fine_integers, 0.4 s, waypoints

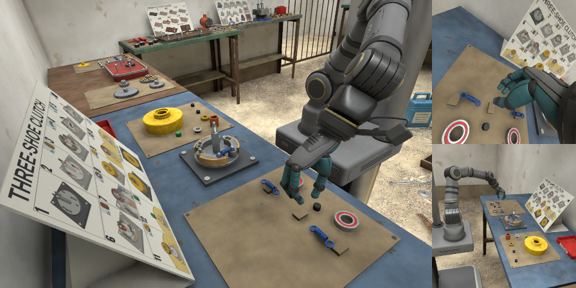R 451 283 78, 1 12 -99, 93 -36 -3, 17, tips 13 25 105, 20 54 105, 5 54 106. Base. Camera 731 495 405, -39 -75 -54, -86 51 -8
45072,28336,7817,-25122,-17240,-1170,1679,1296,2474,10476,2043,5407,10514,536,5419,10582,0,0,0

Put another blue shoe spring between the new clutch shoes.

44854,32538,6199,-22963,-19086,-981,1638,1313,2540,10474,2042,5394,10513,534,5390,10580,3,-1,0
